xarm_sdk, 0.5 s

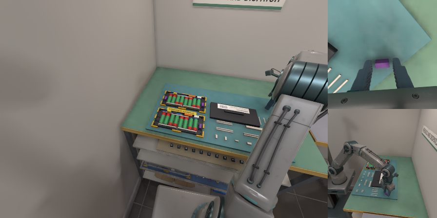R 589 -275 32, -1 0 -100, 71 -71 0, 34. Base. Camera 3 165 515, 69 13 -72, 18 -98 0
arm.set_servo_cartesian([588.7, -274.8, 32.2, -179.8, 0.5, 44.9])
arm.set_gripper_position(263)
base.move(0.0, 0.0, 0.0)

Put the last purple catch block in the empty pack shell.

arm.set_servo_cartesian([588.8, -274.8, 33.3, -179.9, 0.5, 44.9])
arm.set_gripper_position(132)
